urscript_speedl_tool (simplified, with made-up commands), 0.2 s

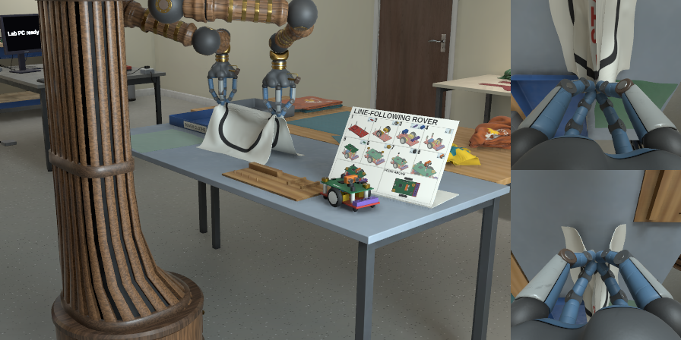R 92 489 2628, 0 100 0, -100 0 9, 6, tips 0 -13 179, 11 0 178, -1 13 177, -11 3 177. L -151 488 2916, 0 100 0, -9 0 -100, 4, tips 0 13 179, 13 0 178, 0 -11 178, -10 -2 178. Base. Camera 1467, 0 27 96, 100 1 0

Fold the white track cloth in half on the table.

right: speedl(in_tool([-0.052, -0.049, -0.093, 0.00, 0.00, 0.00]), a=5)
right: rq_move(254)
right: set_thumb([0.000, 0.000, 0.000])
right: set_index([0.000, 0.000, 0.000])
right: set_middle([0.000, 0.000, 0.000])
right: set_ring([0.000, 0.000, 0.000])
left: speedl(in_tool([0.050, -0.054, -0.095, 0.00, 0.00, 0.00]), a=5)
left: rq_move(255)
left: set_thumb([0.000, 0.000, 0.000])
left: set_index([0.000, 0.000, 0.000])
left: set_middle([0.000, 0.000, 0.000])
left: set_ring([0.000, 0.000, 0.000])
set_base([0.000, 0.000, 0.00])
